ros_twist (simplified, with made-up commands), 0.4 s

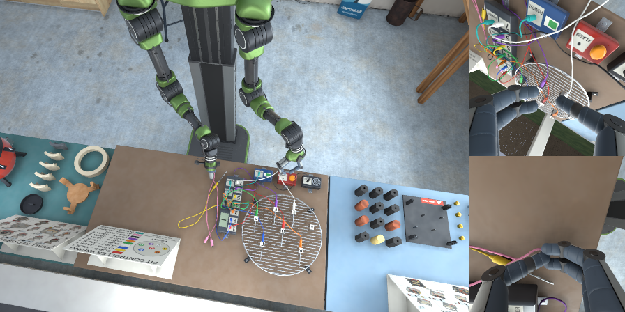R 436 75 867, 0 0 -100, -99 -13 0, 0, tips 0 -4 129, 12 2 131, -12 2 131. L 458 452 1040, 53 -21 -82, -24 89 -39, 23, tips 0 21 130, 12 -19 131, -12 -19 130. Base. Camera 1001 281 2389, -41 -6 -91, -14 99 0

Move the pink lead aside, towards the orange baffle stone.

right_twist: {linear: {x: -0.009, y: 0.004, z: 0.052}, angular: {x: 0.00, y: 0.00, z: 0.00}}
right_gripper: {position: 0.000}
right_thumb: {thumb_x: 0.000, thumb_y: 0.000, thumb_z: 0.000}
right_index: {index_x: 0.000, index_y: 0.000, index_z: 0.000}
right_middle: {middle_x: 0.000, middle_y: 0.000, middle_z: 0.000}
left_twist: {linear: {x: 0.000, y: 0.000, z: 0.000}, angular: {x: 0.00, y: 0.00, z: 0.00}}
left_gripper: {position: 0.023}
left_thumb: {thumb_x: 0.000, thumb_y: 0.000, thumb_z: 0.000}
left_index: {index_x: 0.000, index_y: 0.000, index_z: 0.000}
left_middle: {middle_x: 0.000, middle_y: 0.000, middle_z: 0.000}
cmd_vel: {linear: {x: 0.000, y: 0.000}, angular: {z: 0.000}}
